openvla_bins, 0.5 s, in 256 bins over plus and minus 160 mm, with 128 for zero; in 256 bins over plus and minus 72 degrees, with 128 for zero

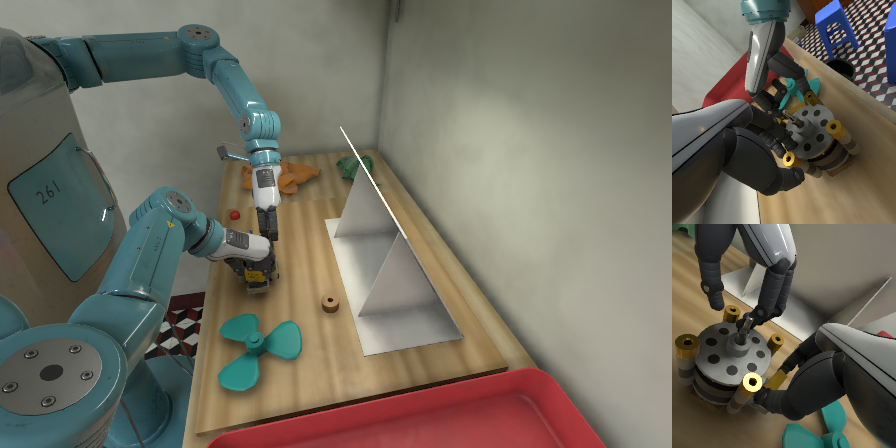R -161 97 646, -4 67 74, 98 -10 15, 17, tips 26 23 124, 16 67 125, 6 45 63. L -147 14 710, -1 80 60, -28 -58 77, 23, tips 15 -28 124, 24 -66 125, 7 -66 125. Base. Camera 547, 1 -80 -60

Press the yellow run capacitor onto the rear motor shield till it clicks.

128 129 126 128 128 128 6 123 119 132 126 137 132 128 128 128 128 128 128 128 128 128 61 128 128 128 128 128 128 128 128 128 128 128 128
